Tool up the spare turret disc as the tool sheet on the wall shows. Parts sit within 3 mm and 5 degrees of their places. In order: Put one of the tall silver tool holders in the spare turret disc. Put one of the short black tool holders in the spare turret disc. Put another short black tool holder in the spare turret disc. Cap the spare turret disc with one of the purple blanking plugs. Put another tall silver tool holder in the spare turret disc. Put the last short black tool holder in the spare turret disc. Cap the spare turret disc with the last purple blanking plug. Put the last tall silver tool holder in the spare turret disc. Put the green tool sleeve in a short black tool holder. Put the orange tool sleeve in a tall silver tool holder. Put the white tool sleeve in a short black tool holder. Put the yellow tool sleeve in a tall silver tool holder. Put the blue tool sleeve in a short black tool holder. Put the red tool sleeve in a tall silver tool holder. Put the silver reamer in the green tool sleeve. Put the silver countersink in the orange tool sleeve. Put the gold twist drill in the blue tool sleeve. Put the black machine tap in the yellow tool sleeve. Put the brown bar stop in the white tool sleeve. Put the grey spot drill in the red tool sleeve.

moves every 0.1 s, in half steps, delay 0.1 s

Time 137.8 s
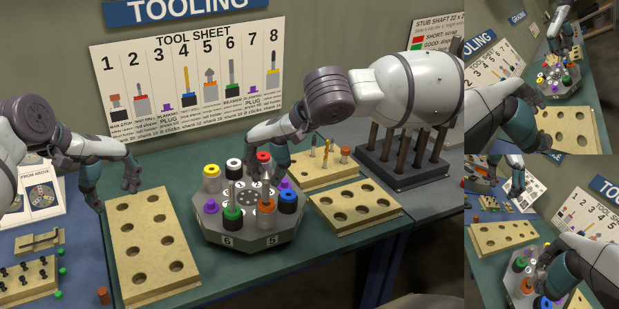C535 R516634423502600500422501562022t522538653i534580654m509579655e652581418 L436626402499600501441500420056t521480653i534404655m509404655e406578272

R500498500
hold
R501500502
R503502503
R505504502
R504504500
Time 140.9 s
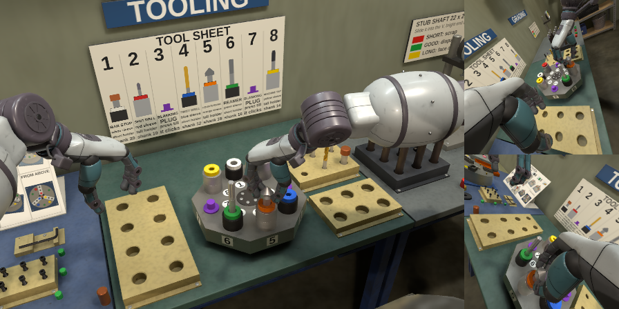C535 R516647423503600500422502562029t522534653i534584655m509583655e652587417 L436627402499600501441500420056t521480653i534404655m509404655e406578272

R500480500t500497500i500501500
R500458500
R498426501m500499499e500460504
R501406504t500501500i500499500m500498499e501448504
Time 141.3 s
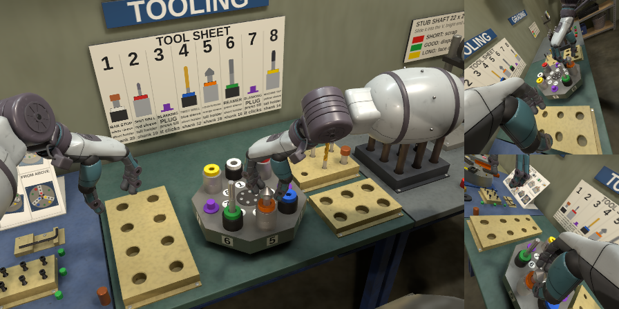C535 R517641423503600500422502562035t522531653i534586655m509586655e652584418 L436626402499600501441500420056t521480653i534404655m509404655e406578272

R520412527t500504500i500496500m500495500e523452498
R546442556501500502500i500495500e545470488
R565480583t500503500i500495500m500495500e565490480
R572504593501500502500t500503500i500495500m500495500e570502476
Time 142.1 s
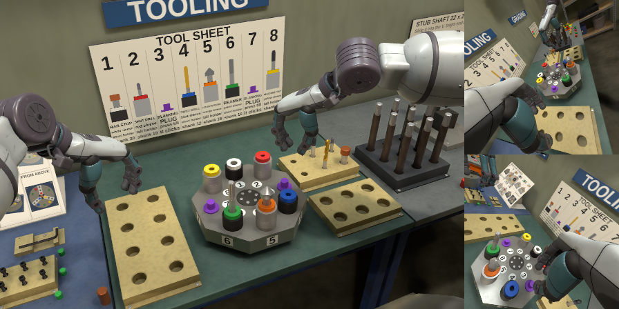C535 R537630450501600501421500562020t522537653i534577655m509577655e673579411 L436626402499600501441500420056t521480653i534404655m509404655e406578272

R572528593t499499500i500501500e543510478
R572528591503500501500t500506498i500498499m500497499e535506481
R572528591503500503500t501513497i499494499m500494498e532508482
R572528591t501515496i499493498m500493497e523508487
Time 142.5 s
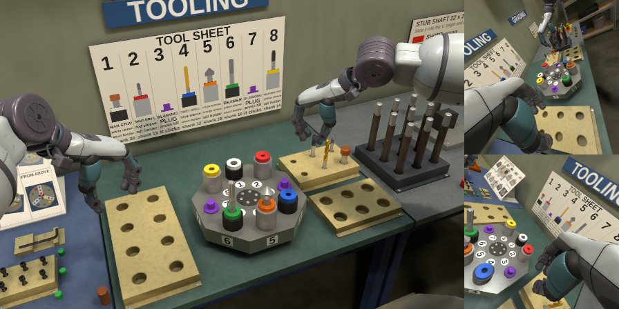C535 R551636469499600503421498562015t522540652i533576654m509575654e680581407 L436626402499600501441500420056t521480653i534404655m509404655e406578272

R569530588t500494502i500503501m500503501
R564534581501502502500t499491503
R544538556t499491503
R521536528503500501500
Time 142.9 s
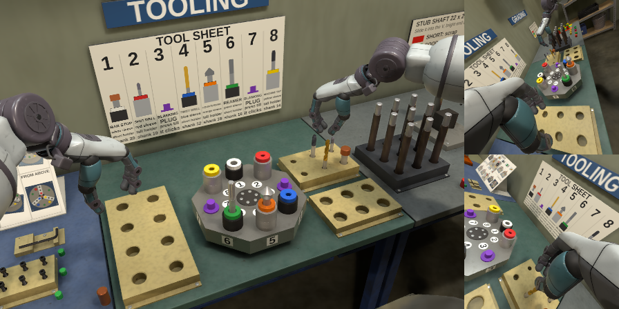C535 R565643487498600503422496562016t521540653i533576654m509576654e682584406 L436626402499600501441500420056t521480653i534404655m509404655e406578272

R505524507
hold
hold
hold
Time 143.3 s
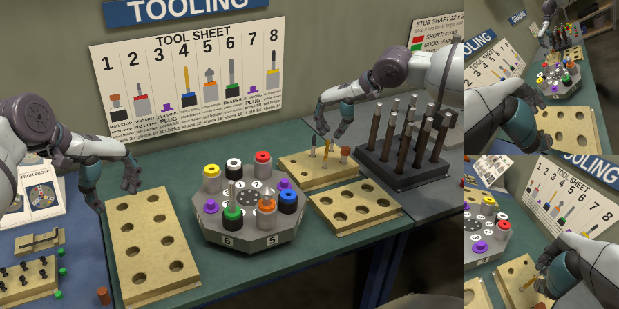C535 R566647489497600504421496562018t521539653i533577654m509577654e682585406 L436626402499600501441500420056t521480653i534404655m509404655e406578272

R498532501
R496562500t500503500i500499500m500499500e491518503
R497576499497500499500t500506500i500496500m500496500e492520501
R498558501t500506500i500495500
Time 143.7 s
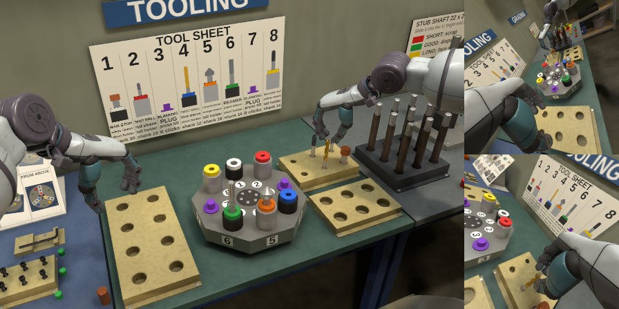C535 R566655489498600503421496562016t521540653i533577655m509576654e681588406 L436627402499600501441500420056t521480653i534404655m509404655e406578272

R502540499t500505500i500495500m500495500
R502524499t500505500i500495500m500496500
R500508500t500505500i500495500m500495500
Rt500505500i501500500m500501500
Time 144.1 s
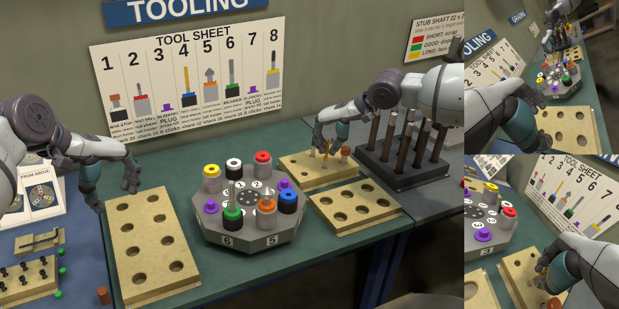C535 R566662489498600503421496562003t521547654i534571655m509570654e680591406 L436626402499600501441500420056t521480653i534404655m509404655e406578272

Rt500503498i500499499m500500499
Rt501505498i499497499m500498499
Rm500497499
hold
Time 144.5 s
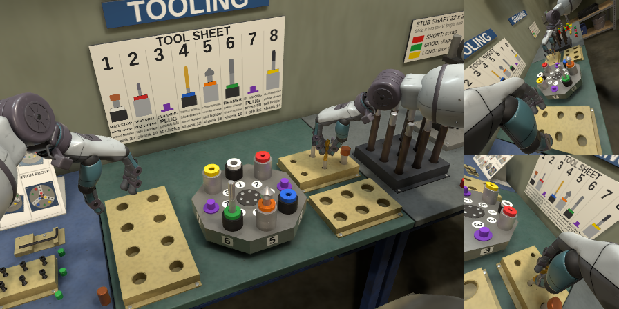C535 R566662489498600503421496562001t521549653i534570655m509570654e680591406 L436626402499600501441500420056t521480653i534404655m509404655e406578272

hold
R500496500t501505498
R500492500
R500490500
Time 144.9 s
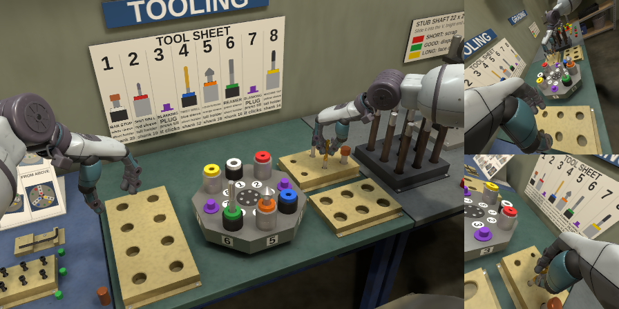C535 R566662489498600503421497562001t522549653i533570655m509570654e680591406 L436627402499600501441500420056t521480653i534404655m509404655e406578272

R500488500
R500486500t500506499i499496499m500497499
R500486500t500507498
R498486501i499496498m500496498
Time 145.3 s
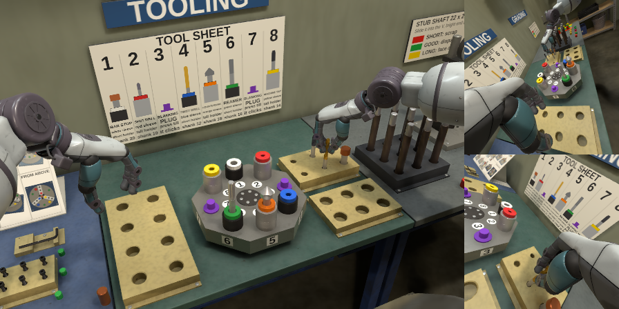C535 R566660489498600503421497562000t522549653i533569655m509570654e681590406 L436626402499600501441500420056t521480653i534404655m509404655e406578272

R500486500
R500486500t500507498
R500484500m500496499
R500484500
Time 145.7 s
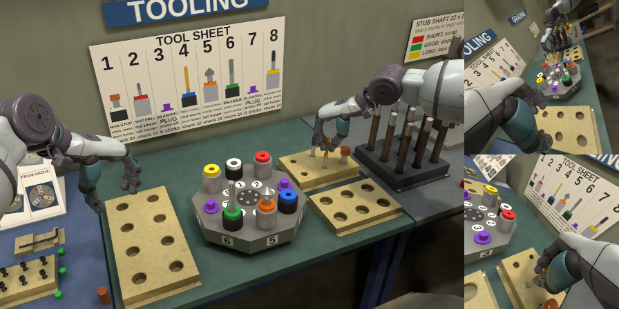C535 R566658489498600503421497562000t522549653i533568654m509569654e681589406 L436626402499600500441500420056t521480653i534404655m509404655e406578272

R500484500
R500486500
R500482500
R500482500
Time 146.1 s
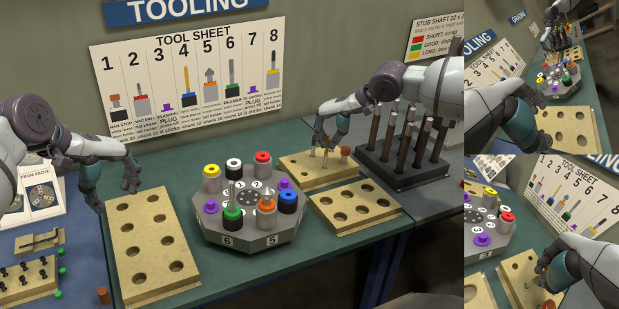C535 R566656489498600503421497562000t522549653i533568654m509569655e681589406 L436626402499600501441500420056t521480653i534404655m509404655e406578272

R500482500
R499484498
R499484498
R499484498
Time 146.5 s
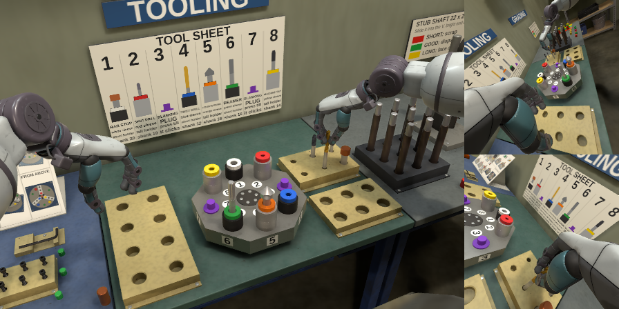C535 R566652489498600503421496562000t522549653i533569654m509569655e681588406 L436626402499600501441500420056t521480653i534404655m509404655e406578272

R499474498e503484501
R495454491e504476500
R486438480e504474500
R469432456e504474500
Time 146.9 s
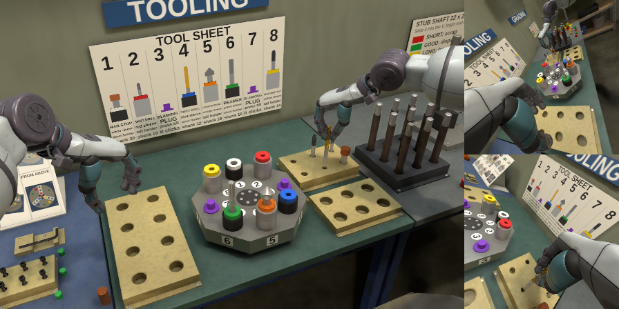C535 R565646488498600503421496562000t522549653i533569654m509569655e682584406 L436626402499600500441500420056t521480653i534404655m509404655e406578272

R454438432500500500500e501478502
R442452417e497484503
R437466410e491490505
R436480406e484492510
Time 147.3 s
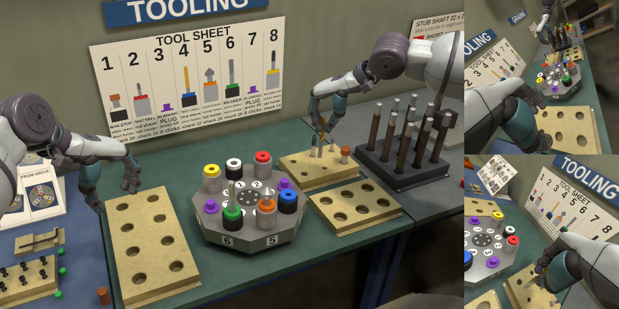C535 R555634474498600504422496562000t522549653i533569654m509569655e681580407 L436626402499600501441500420056t521480653i534404655m509404655e406578272

R434480407e479494512
R436482408i500498500m499495498e473496514
R436480408e472492517
R440484411t500508498i499496499m500497498e468492518
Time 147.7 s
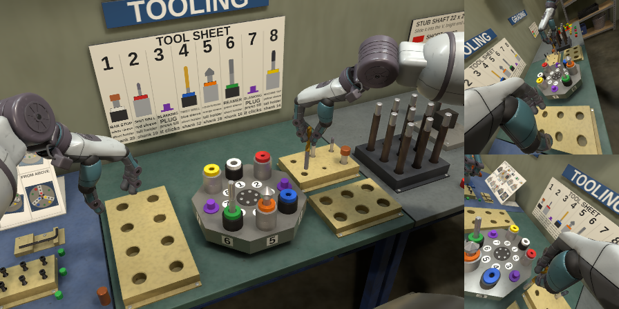C535 R542630454498600504422496562000t522549653i534569655m509569655e676579409 L436626402499600501441500420056t521480653i534404655m509404655e406578272

R444486418
R453492436
R470510453
R485520476
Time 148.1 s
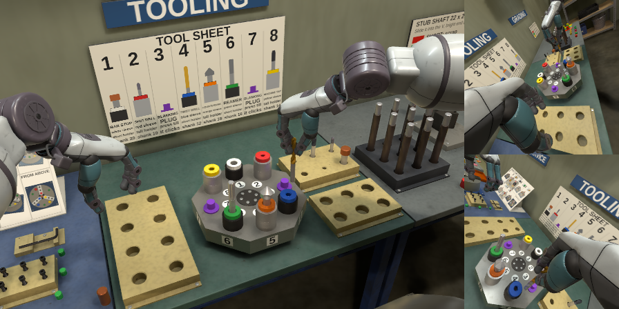C535 R532628439498600504422496562000t522550653i533569655m509569654e670579412 L436627402499600500441500420056t521480653i534404655m509404655e406578272

R495522493
R500520500
R500514500
R500508500
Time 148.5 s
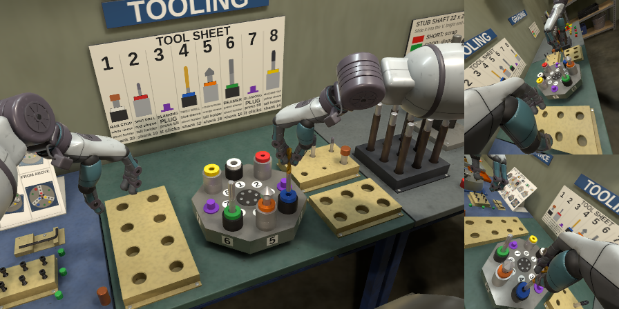C535 R531632437498600503422496562000t522550653i533569655m509569654e669581412 L436626402499600501441500420056t521480653i534404655m509404655e406578272

R500502500
hold
hold
R500496500
R500494500
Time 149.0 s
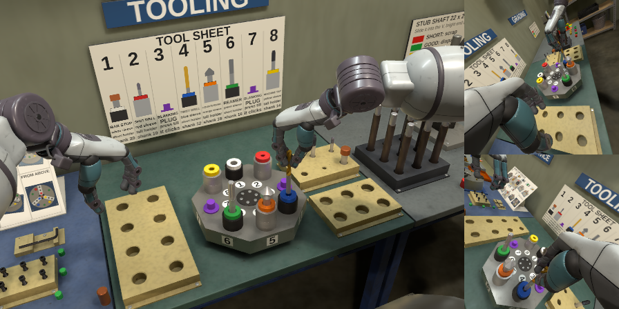C535 R531633437498600503422496562000t522550653i533569655m509569654e669582412 L436626402499600501441500420056t521480653i534404655m509404655e406578272

R499492498
R499494498
R499494498
R502494499
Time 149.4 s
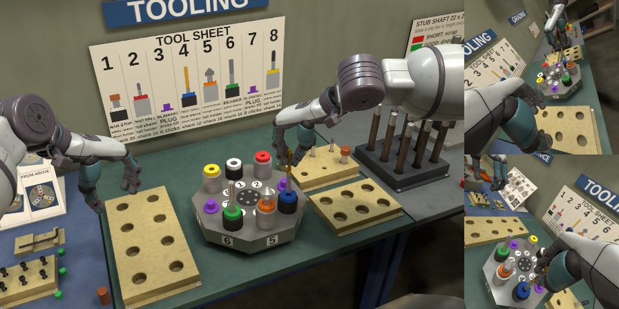C535 R531632437498600503422496562000t522550653i533569655m509569654e669581412 L436626402499600501441500420056t521480653i534404655m509404655e406578272

hold
R500498500
hold
hold
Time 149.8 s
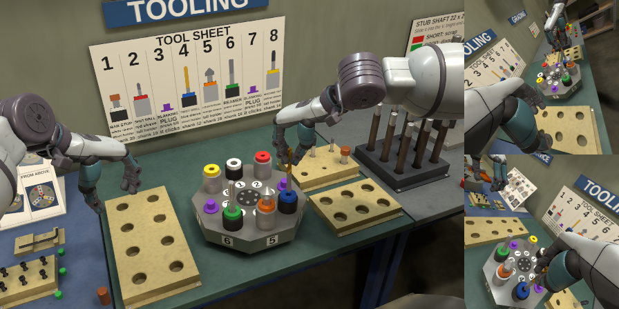C535 R531631437498600503422496562000t522550653i533569655m509569654e669581412 L436626402499600501441500420056t521480653i534404655m509404655e406578272

R499506498
R499510498
R499512498e500500500
R500510500e500498500
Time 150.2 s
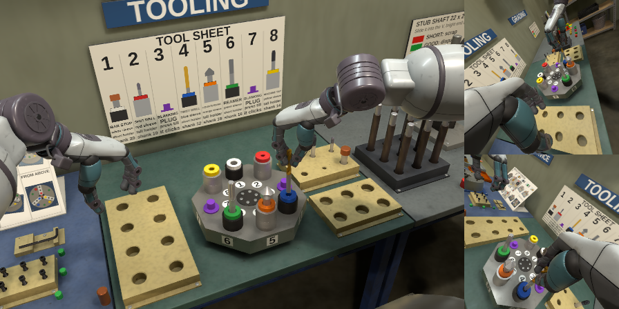C535 R531633436498600503422496562000t522550653i533569655m509569654e669581412 L436626402499600501441500420056t521480653i534404655m509404655e406578272

R500508500
R500508500
R500506500
R500506500
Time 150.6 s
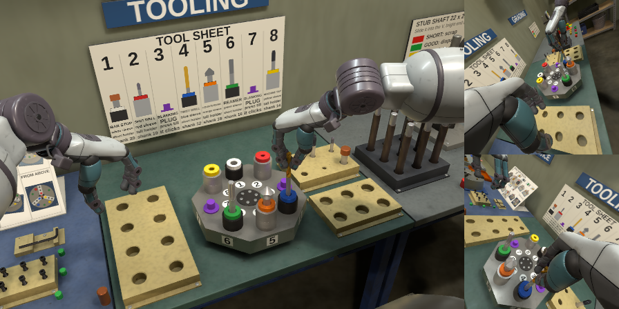C535 R531634437498600503422496562000t522550653i533569655m509569654e669582412 L436626402499600501441500420056t521480653i534404655m509404655e406578272

hold
hold
hold
R503506501499500503500
R505514502498500505500
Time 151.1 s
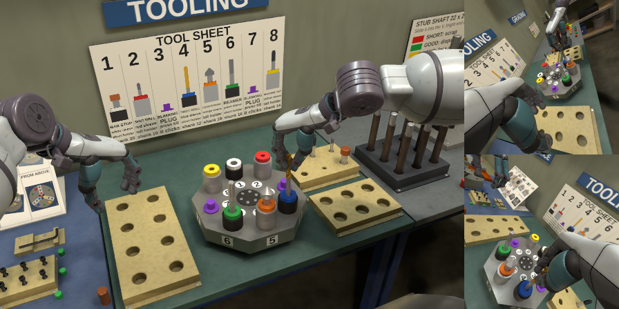C535 R531635437498600503422496562000t522550653i533569655m509569654e670582412 L436626402499600501441500420056t521480653i534404655m509404655e406578272

R508524504498500505500
R507526502498500505500
R504526500
R503524501
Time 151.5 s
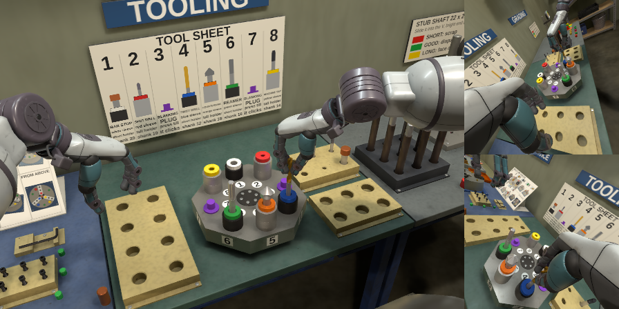C535 R532640437494600501422494562000t522550653i533569655m509569654e672586411 L436626402499600501441500420056t521480653i534404655m509404655e406578272

R500520500
R500514500
R500508500t500503498i500499499m500499499
R500506500t500495500i500504500m500504500
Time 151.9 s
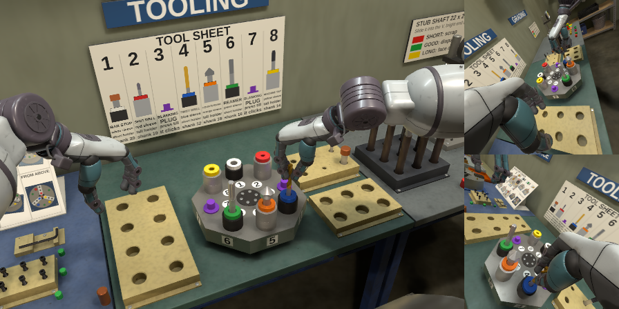C535 R532644437494600501422494562000t522550653i533569655m509570654e672588410 L436626402499600501441500420056t521480653i534404655m509404655e406578272

Rt500490500i500508500m500507500
Rt499489500i500508500m500507500
Rt500493500m500505500
Ri500502500m500502500
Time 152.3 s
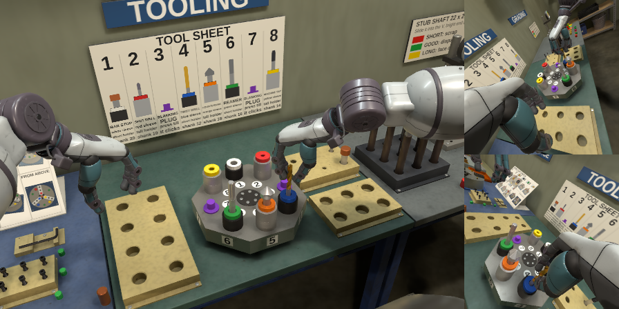C535 R532644437494600501422494562017t521540653i534577654m509577654e672588410 L436626402499600501441500420056t521480653i534404655m509404655e406578272

hold
R500498500i500499500
R500482500e501486502
R500460500e499478503
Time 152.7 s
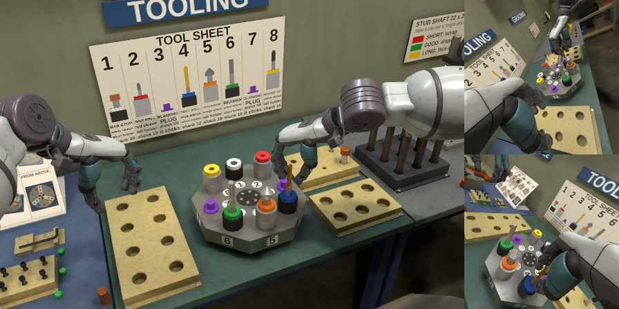C535 R532644437494600501422494562019t522538653i534577654m509578654e672587410 L436626402499600501441500420056t521480653i534404655m509404655e406578272

R500432500e500464504
R500414500e500458504
R509424524
R523450557
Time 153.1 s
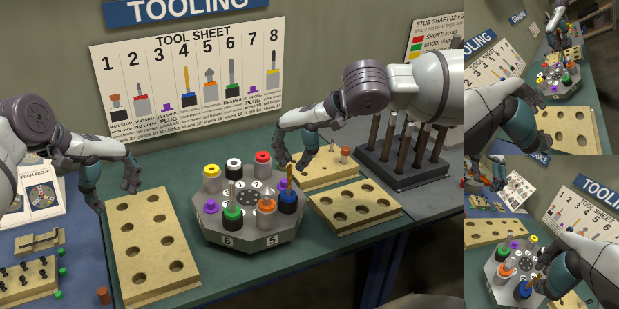C535 R532630437494600502422494562019t522538653i534577654m509578654e673579411 L436626402499600501441500420056t521480653i534404655m509404655e406578272

R536492585499500498500
R540520596
R541536600e512508493
R543538599502500499500e509510495
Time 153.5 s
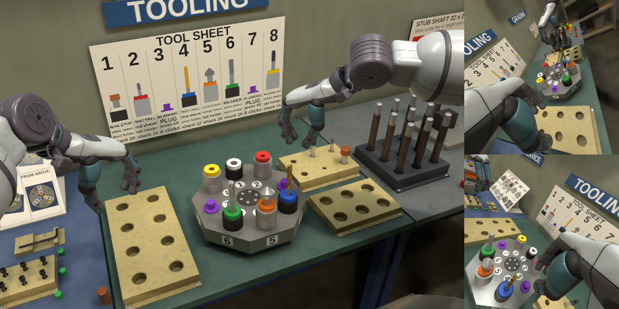C535 R539629455495600501422495562019t522538653i534577654m509578654e675580410 L436627402499600501441500420056t521480653i534404655m509404655e406578272

R542538597e502508499
R542540596504500499500
R540538598
R540536598501502497500
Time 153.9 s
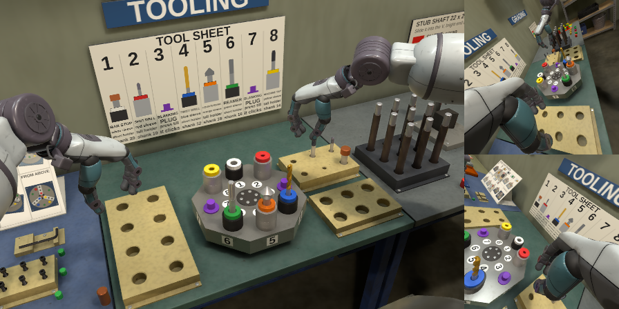C535 R547637475495600502421495561019t522538653i534577654m509578654e675582410 L436627402499600501441500420056t521480653i534404655m509404655e406579272

R540538598501502497500
R540540596
R540544592e476514509
R537546582
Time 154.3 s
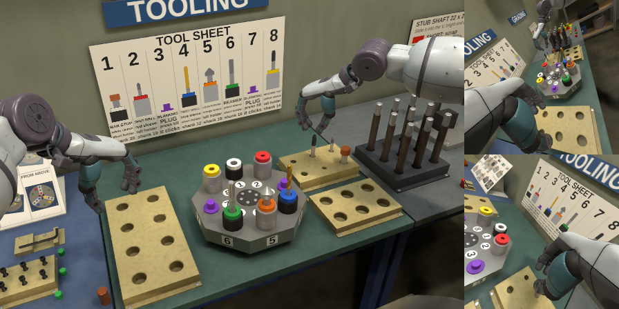C535 R555645495497600502421496562019t522538653i534577654m509578654e670586412 L436626402499600501441500420056t521480653i534404655m509404655e406578272

R525542557504500499500
R510538526
R502522506
hold
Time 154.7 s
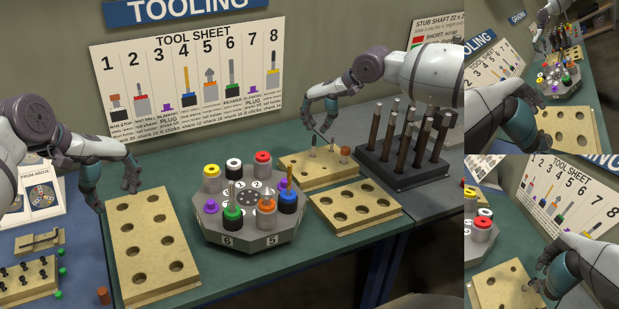C535 R560653505497600503421496562019t522538653i534577654m509578654e667589412 L436627402499600500441500420056t521480653i534404655m509404655e406578272

R499500498
hold
R500504500
R499524498
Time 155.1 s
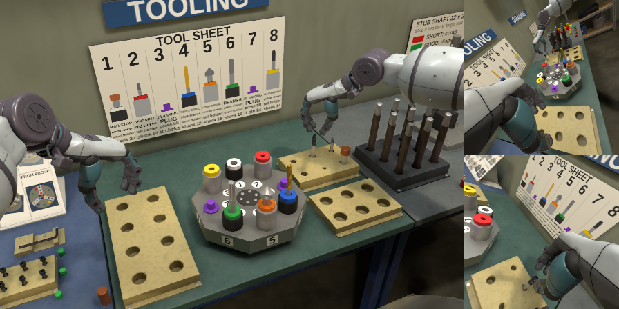C535 R560653505497600504421496562019t522538653i534577654m509578654e667589412 L436626402499600501441500420056t521480653i534404655m509404655e406578272

R497552499
R497564499t500504500i500496500m500496500
R500558500e493520498
R500540500500502500500t500504500i500495500m500495500
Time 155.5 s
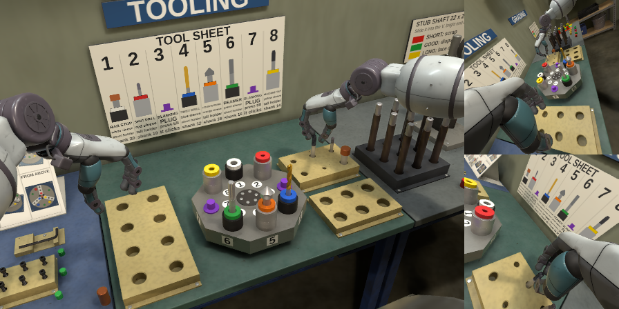C535 R559663505497600503421496562015t522540653i534575654m509576654e666594412 L436627402499600501441500420056t521480653i534404655m509404655e406578272

R500524500t500504500i500495500m500495500
R499512498i500495500m500495500
Rt499504500i500495500m500495500
Rt499500500i500499500m500499500
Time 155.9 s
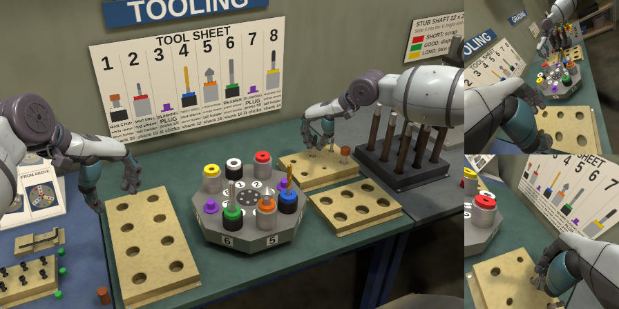C535 R559668505497600503422496562006t522544653i534569655m509570655e665595412 L436626402499600501441500420056t521480653i534404655m509404655e406578272

Rt500505498i499498499m500499499
Rt501510497i499497498m499497498
Rt502511496i499496498m499495497
Ri499495498
